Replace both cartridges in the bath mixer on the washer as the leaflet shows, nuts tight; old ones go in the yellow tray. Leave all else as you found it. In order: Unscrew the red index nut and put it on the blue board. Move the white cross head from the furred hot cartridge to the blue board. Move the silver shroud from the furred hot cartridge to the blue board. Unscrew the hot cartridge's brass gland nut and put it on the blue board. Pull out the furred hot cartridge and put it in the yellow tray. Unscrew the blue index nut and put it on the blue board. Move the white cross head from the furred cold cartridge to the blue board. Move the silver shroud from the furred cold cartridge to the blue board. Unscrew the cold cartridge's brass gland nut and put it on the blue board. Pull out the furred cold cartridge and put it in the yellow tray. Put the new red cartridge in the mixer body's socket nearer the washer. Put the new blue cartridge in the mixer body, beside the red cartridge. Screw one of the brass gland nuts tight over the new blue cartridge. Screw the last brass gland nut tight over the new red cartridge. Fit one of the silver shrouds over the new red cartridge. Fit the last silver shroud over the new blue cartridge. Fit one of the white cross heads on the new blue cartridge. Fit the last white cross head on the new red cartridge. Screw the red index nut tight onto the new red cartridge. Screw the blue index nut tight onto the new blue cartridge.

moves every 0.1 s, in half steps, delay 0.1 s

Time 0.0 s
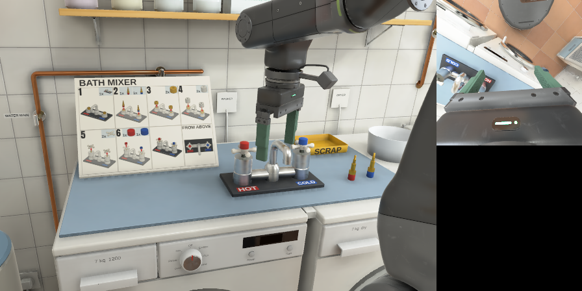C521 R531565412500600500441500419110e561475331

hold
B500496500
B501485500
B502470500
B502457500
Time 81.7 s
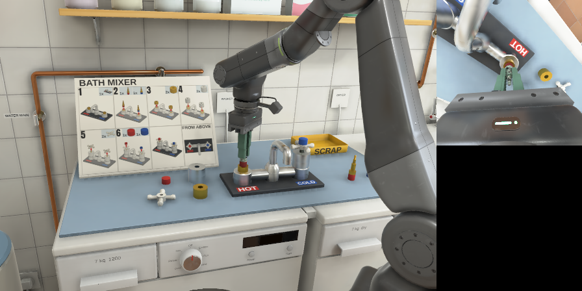C521 R520592473500600500448500415012e558486403

R517472521502520501500
R533478543500540500500
R549486562498550501500
R561494576500556500500
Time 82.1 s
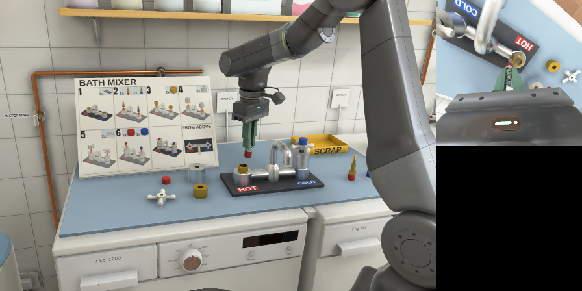C521 R526587482500600500428500431012e560487407

R568500582502564501500
R570502581502568501500
R573502577501570498500
R575504574501574498500
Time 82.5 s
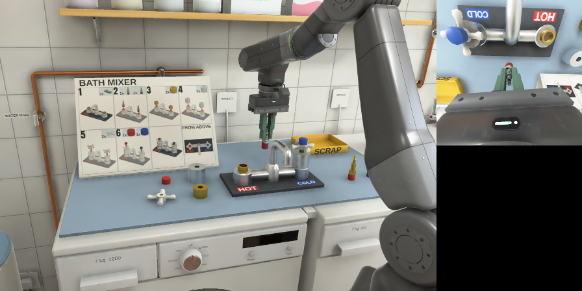C521 R542588501500600500403500476012e564492419

R575506572500576500500
R575506572502578501500
R578506570502578501500
R578506568500580500500
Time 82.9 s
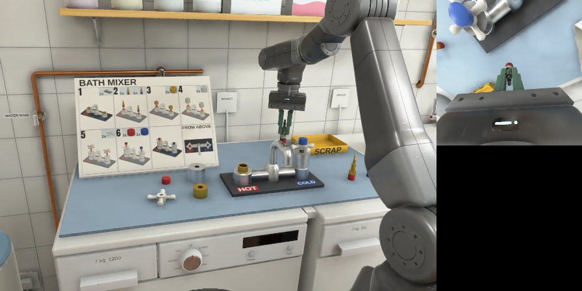C521 R559590517499600500406500535012e569498431

R581508567501580498500
R581510565501578498500
R582510563502576501500
R584510562502576501500
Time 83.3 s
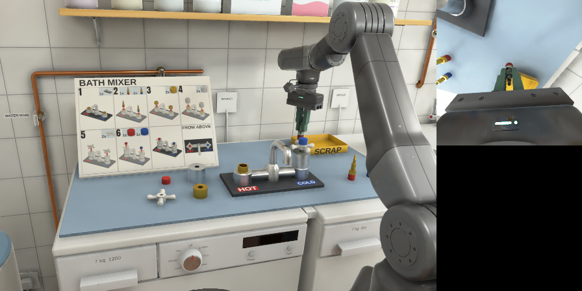C521 R577592532500600499443500582012e576508443

R587510558501572498500
R586512556501568498500
R579512550502564501500
R571510543502560501500
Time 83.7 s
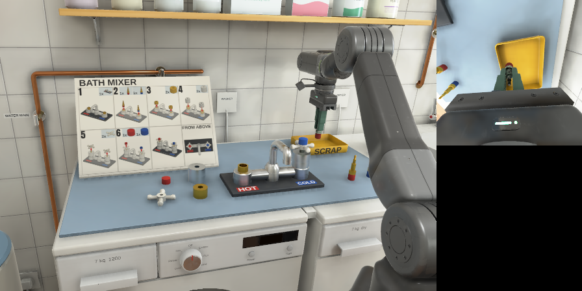C521 R596595545500600500493500600012e584520455

R558508531501554498500
R540508520501546498500
R519502507502526501500
R506498500
